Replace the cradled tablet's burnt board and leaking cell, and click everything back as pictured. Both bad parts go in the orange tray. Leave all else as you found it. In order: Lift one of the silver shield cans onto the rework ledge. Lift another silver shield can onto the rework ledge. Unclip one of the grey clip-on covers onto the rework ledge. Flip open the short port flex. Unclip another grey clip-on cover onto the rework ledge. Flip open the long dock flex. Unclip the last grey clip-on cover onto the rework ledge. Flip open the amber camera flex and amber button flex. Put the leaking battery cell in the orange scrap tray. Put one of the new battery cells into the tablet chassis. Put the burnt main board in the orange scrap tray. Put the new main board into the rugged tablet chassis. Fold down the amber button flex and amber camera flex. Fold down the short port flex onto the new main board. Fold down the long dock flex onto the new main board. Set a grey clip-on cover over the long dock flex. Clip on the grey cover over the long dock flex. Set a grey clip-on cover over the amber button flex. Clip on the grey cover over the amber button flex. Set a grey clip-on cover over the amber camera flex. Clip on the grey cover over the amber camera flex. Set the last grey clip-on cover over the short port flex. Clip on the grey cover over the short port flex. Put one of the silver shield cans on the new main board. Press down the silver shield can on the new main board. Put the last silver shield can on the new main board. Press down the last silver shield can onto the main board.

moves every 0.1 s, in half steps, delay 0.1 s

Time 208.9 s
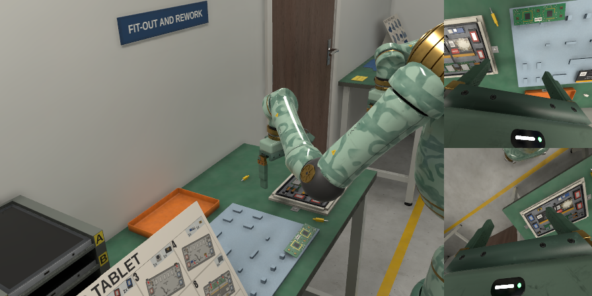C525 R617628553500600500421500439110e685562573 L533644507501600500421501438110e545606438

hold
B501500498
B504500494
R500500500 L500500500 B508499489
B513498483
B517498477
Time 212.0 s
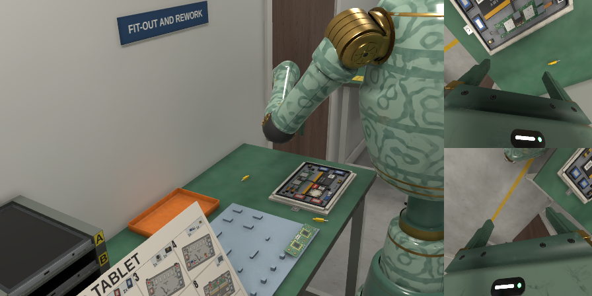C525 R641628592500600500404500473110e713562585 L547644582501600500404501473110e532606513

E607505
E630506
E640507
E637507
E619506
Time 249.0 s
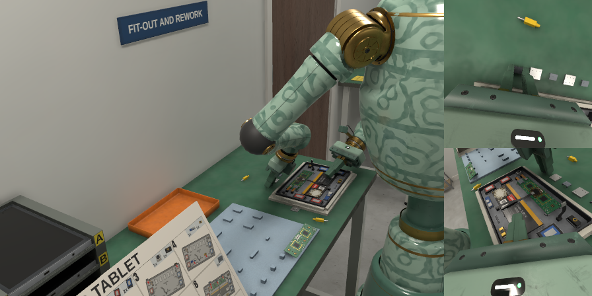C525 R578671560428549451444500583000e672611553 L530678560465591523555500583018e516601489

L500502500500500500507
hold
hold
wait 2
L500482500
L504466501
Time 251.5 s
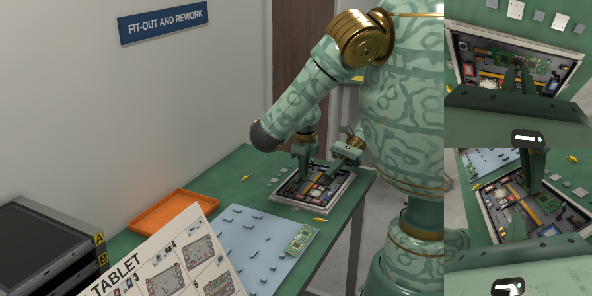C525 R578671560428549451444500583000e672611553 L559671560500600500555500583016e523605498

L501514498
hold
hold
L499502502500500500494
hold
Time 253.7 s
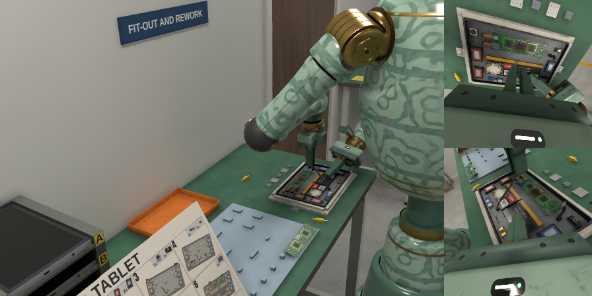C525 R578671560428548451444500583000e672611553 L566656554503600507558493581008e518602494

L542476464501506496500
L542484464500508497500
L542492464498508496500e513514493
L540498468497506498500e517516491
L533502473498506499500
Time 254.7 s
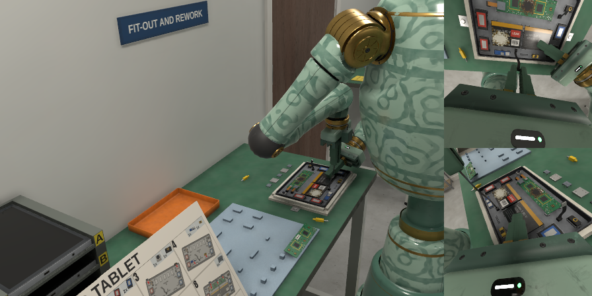C525 R578671560428549451444500583000e672611553 L580650541505600508564491577008e521606491

hold
hold
L500504503
L500502503498500499510
L500502503500500500508
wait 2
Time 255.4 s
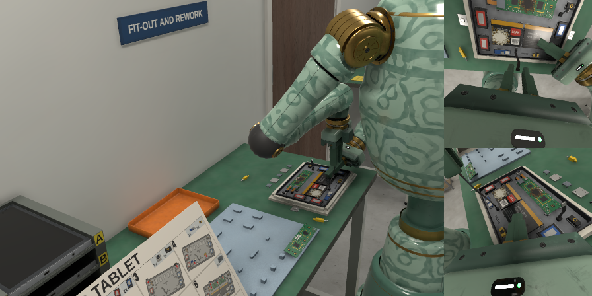C525 R578671560428548451444500583000e672611553 L580650541505600508564491576016e521606491

L497498500
L493486502499494502500
L489474504498486503500
L480478507496468509500
L468490508495450514505
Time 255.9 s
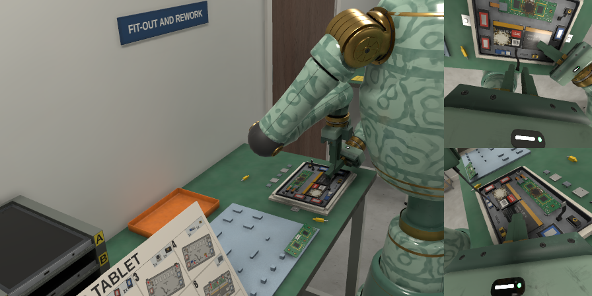C525 R578671560428549451444500583000e672611553 L579647541503600507558493581016e521604494

L463496509493440515500
L463498509492438517500
L463500509494438518500
L463500509494440518500
L463498509493440515500e478464546
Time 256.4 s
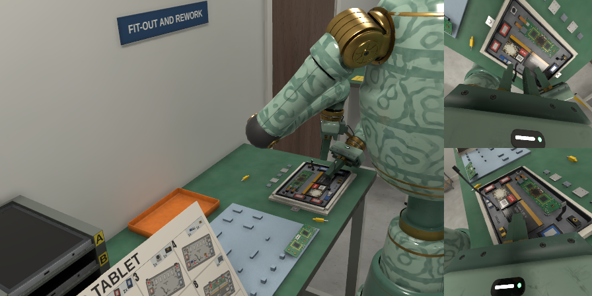C525 R578671560428549451444500583000e672611553 L570646543487599499513502599021e520602500

L463498509493438515500
L461498508492438517500
L464498508492440517500
L465498506495440516500
L465498506495440516500
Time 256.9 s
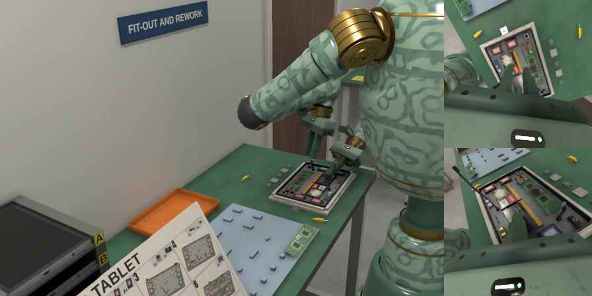C525 R578671560428549451444500583000e672611553 L559646546476595481452505588021e514591513

L468500506493440515500
L472508507493442515500e498484516
L479538504494460511500e511514499
L488570503498480506500e525542484
L494590501e535556477
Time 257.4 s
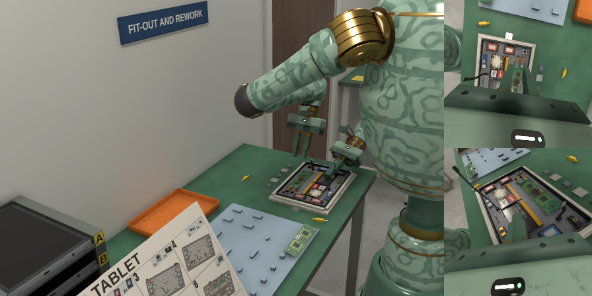C525 R578671560428549451444500583000e672611553 L552651548477591465417501556021e516591515

L497592500e539554475
L500570500
L501544498
L500522500
L502508501500500500500
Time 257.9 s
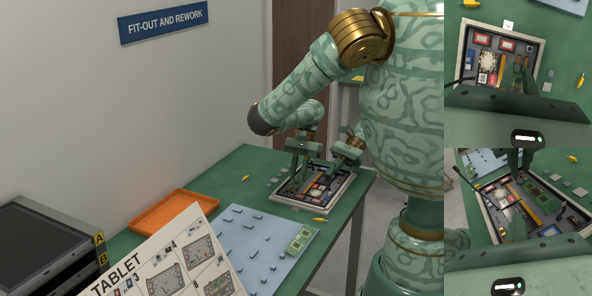C525 R578671560428549451444500583000e672611553 L551669547477590464417500555021e522599511

L502502501
hold
hold
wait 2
L500510500
L498518499
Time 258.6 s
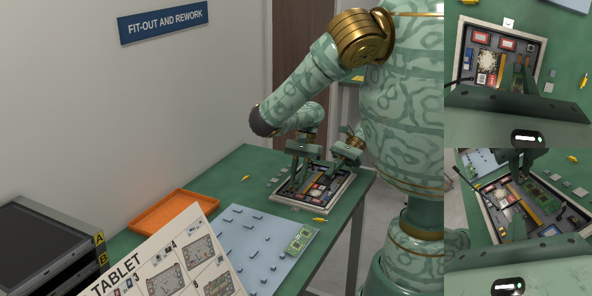C525 R578671560428549451444500583000e672611553 L551670548477590464417500555021e523600511

L498516499
L500512500
hold
hold
hold
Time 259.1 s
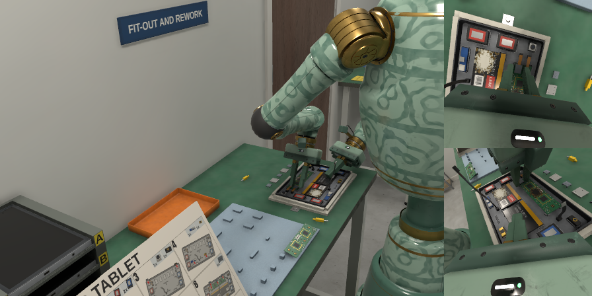C525 R578671560428549451444500583000e672611553 L551673547477590464416500555021e524601511

L499500502500502500497
hold
L500500500500500500496
hold
L500500500500500500493
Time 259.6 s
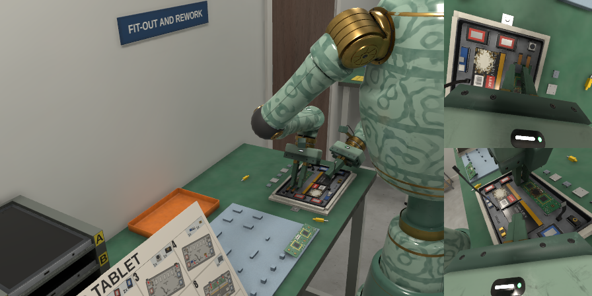C525 R578671560428549451444500583000e672611553 L551673548476590464417500555014e524601511

hold
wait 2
L500496500
L500488500
L500482500
L500486500
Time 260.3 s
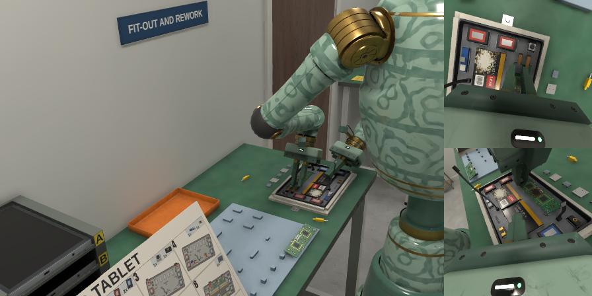C525 R578671560428549451444500583000e672611553 L551672548476591465417500556013e523600511

L500490500
L498496499500500500500
hold
hold
hold
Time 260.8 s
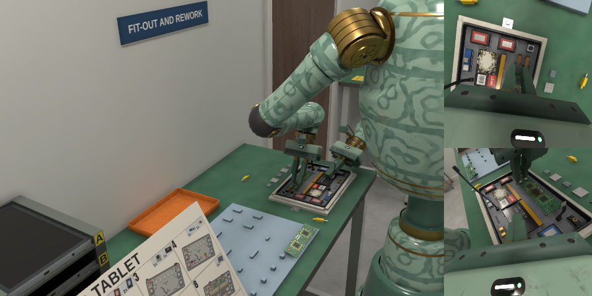C525 R578671560428549451444500583000e672611553 L551670547476591465417500556013e523600511

L478496506500500500508
L451492508
L423494512
L406500514
L403510514
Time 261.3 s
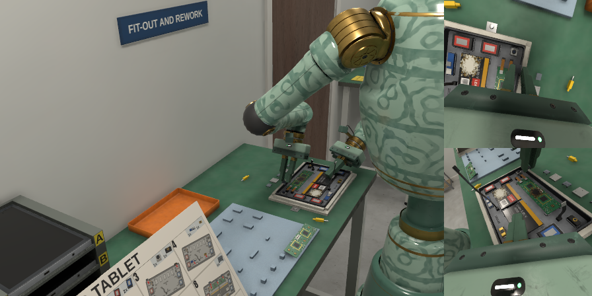C525 R578671560428549451444500583000e672611553 L537669550477590464417500555014e517596509

L416522514
L450534507
L483538502
L500530500
L502518501
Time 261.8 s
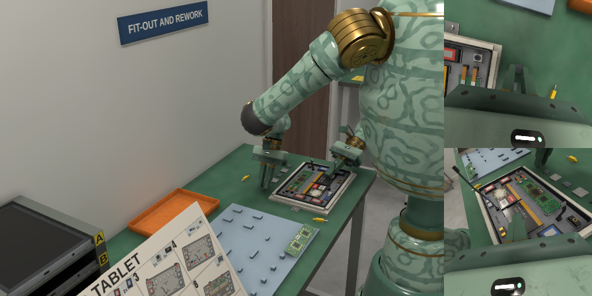C525 R578671560428549451444500583000e672611553 L525677552476590465417500555014e518597508

L502508501
L502502501500500500510
L500502500500500500507
hold
hold
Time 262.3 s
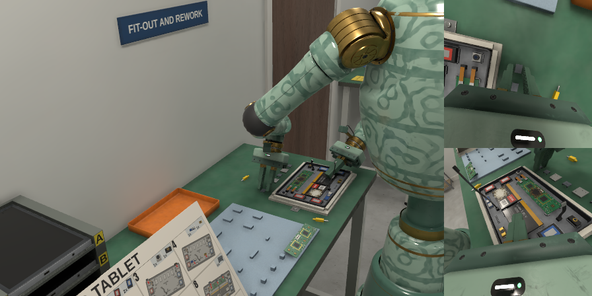C525 R578671560428549451444500583000e672611553 L525678552476590465417500556021e519598509

hold
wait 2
L499480502
L504460501504500498500
L534456498514500491500
L568466497528500483510e475498451
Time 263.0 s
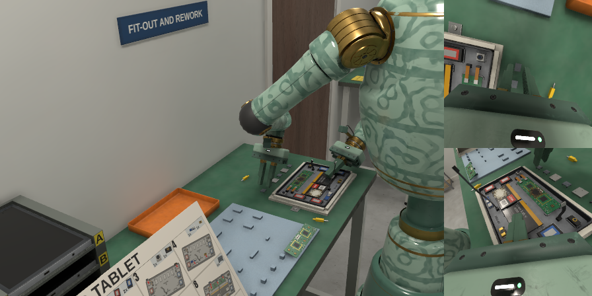C525 R578671561428548451444500583000e672611553 L528672552479593469417500556021e515595506

L592482495537500475500e483508437
L600498494542500472500e491510436
L582504495533498477500
L555508497522500484500
L528506499512500491500
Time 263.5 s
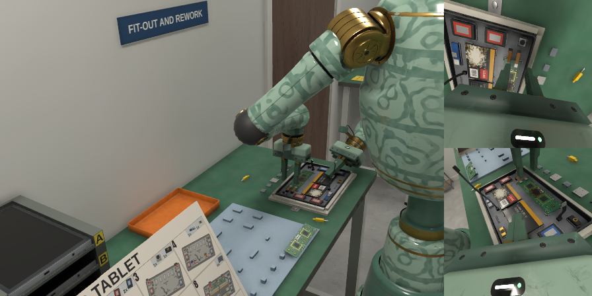C525 R578671560428549451444500583000e672611553 L549670550498600498417499555031e513598492

L513504500
L504502501502500497500
L502500501
hold
hold
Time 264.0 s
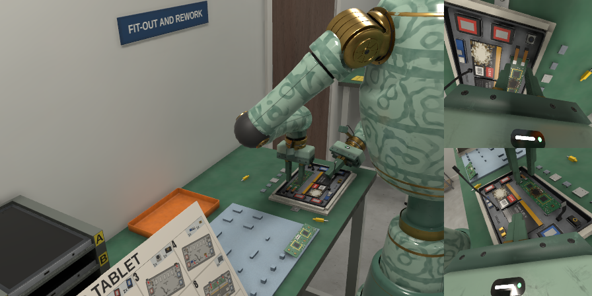C525 R578671560428549451444500583000e672611553 L550671550500600500417500555031e512598491

hold
L500510500
L500518500
L500518500
L500512500
L500506500
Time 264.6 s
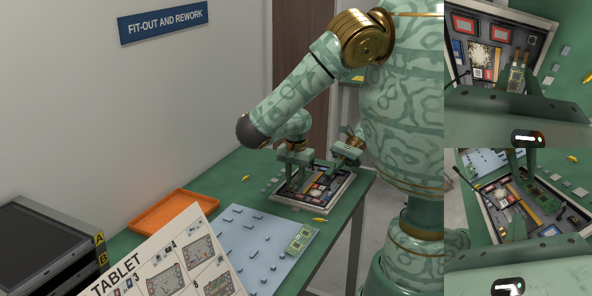C525 R578671560428549451444500583000e672611553 L550673550500600500417500555031e513599491

hold
hold
L500500500500500500495
hold
L500500500500500500490
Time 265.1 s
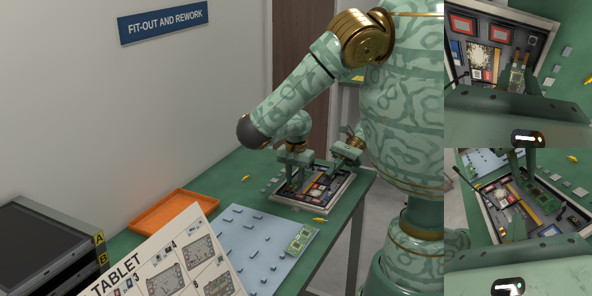C525 R578671560428549451444500583000e672611553 L551674550500600500417500555026e514599491

L499500502500500500489
hold
L500496500
L498492499
L498484499
L496478495
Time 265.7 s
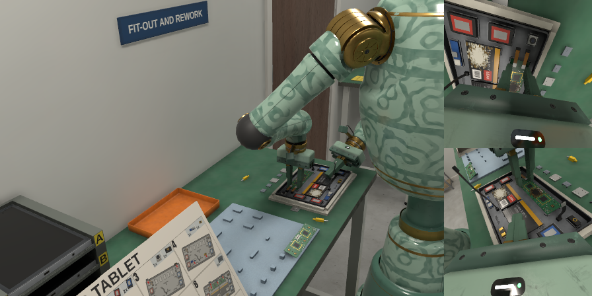C525 R578671561428548451444500583000e672611553 L551674550501600501417500555025e513598491

L493476492
L490476487
L486480482
L486484479
L486490479
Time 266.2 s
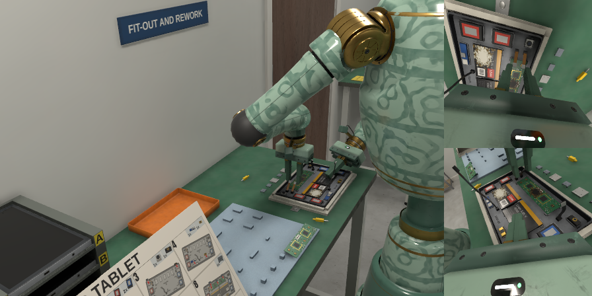C525 R579671560428548451444500583000e672611553 L549668548501600501417500555025e509595488

L486496482
L491500486
L493502490
hold
hold
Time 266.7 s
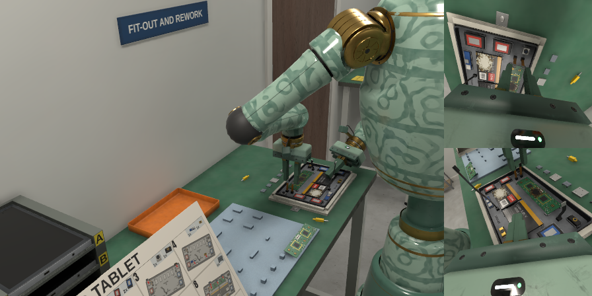C525 R578671560428548451444500583000e672611553 L546666544500600501417500555025e507593485

hold
R505490504 L498502499
R507470510502500497540 L498500499497500500510
R511454529501498498540 L498500499497500500506
R515452547500498500535 L501498498
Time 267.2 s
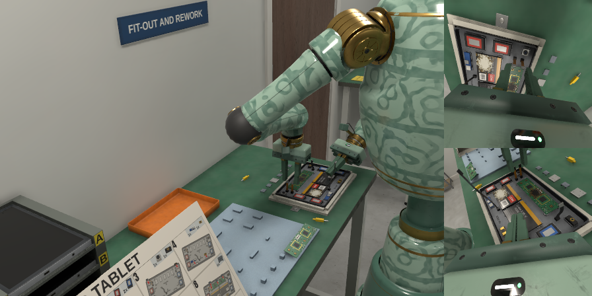C525 R579667562428550451444500583031e676610555 L546666544500600500417500555035e507593486

R517460566500500500500e506480532 L508484499
R517468576e494476534 L520472497503500500500
R519474580 L548478494505500496500
R519474580 L574494489506500495532
R519476577 L580512488506500495500
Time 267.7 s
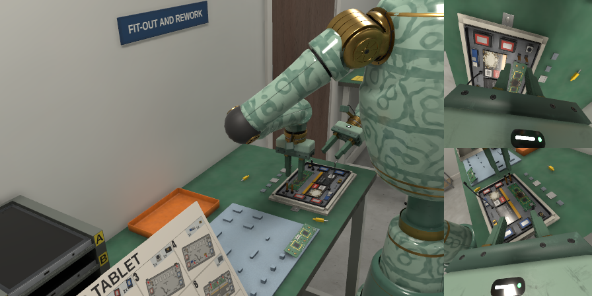C525 R585658581429550451443500582050e675603565 L553662543502600502417500555031e509595486

R517476573 L569526490505500496500
R511484554 L540532493504500498500
R506490532 L514530498
R505496514 L501520498
L498508499
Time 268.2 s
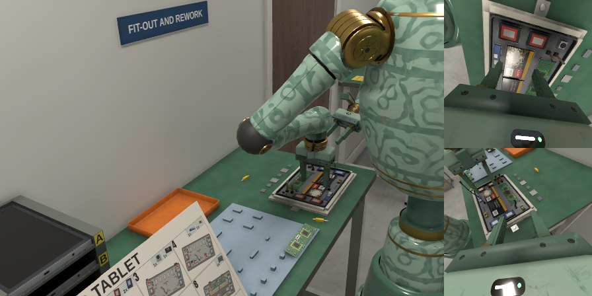C525 R588654595429550451443500582050e669596571 L565668541504600506417500555063e514600486

L500502500
hold
hold
hold
hold
L501512498
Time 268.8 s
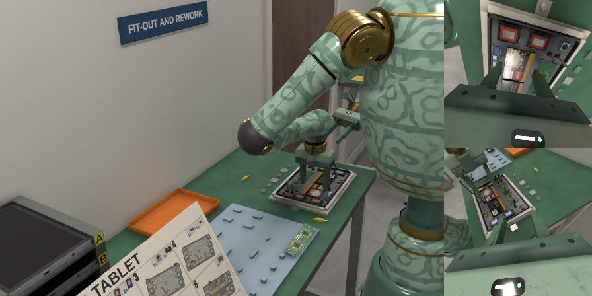C525 R588654595429550451443500582050e669596572 L565670541504600506417500555063e514600486

L500524497
L500524497
L500518497
L501510498
L500504500
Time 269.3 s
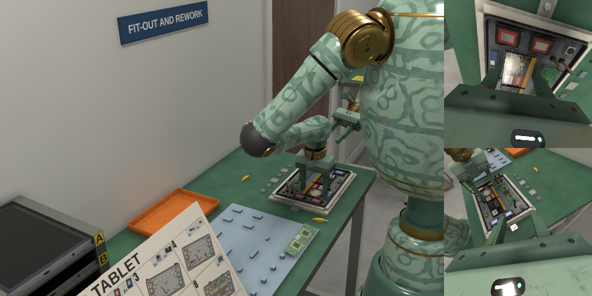C525 R588654595429550451443500582050e669596572 L564675541504600506417500555063e516602485

hold
L500502500
L500502500500500500487
hold
L500502500
hold
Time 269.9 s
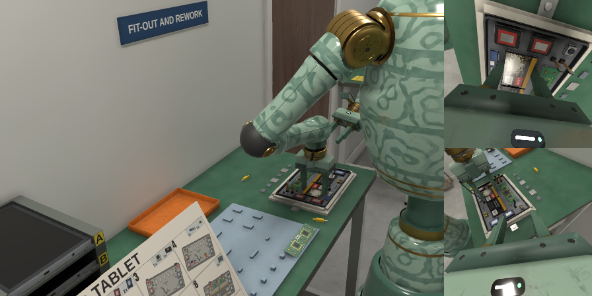C525 R588654595429550451443500582050e669596572 L565675541504600506417501555057e516602485

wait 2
L501480498502500501504
L498456499
R500498500 L490428500
L477416497
L444438495
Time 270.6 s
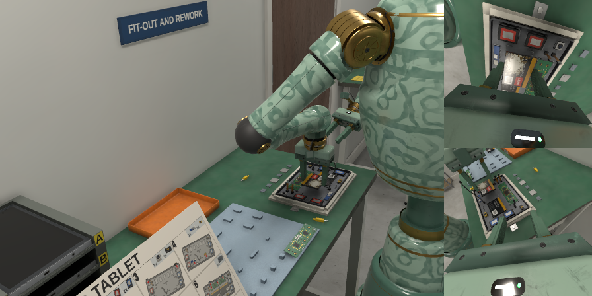C525 R588653595429550451443500582050e669596572 L562661541504600507417499555057e510597485

L412472493
L396492491
L392498490
L392500490
L393498491
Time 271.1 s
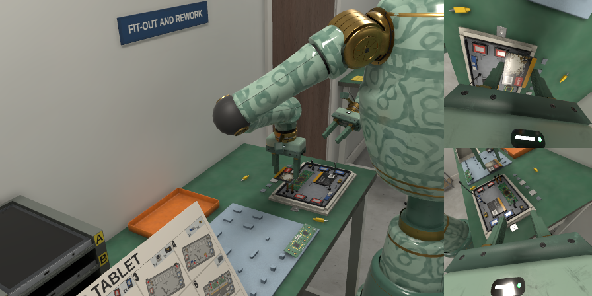C525 R588653595429550451443500582050e669596572 L536658539504600506417500555057e499580476

L393498491499498502500
L393498489
L393498489
L393498489
L393498491
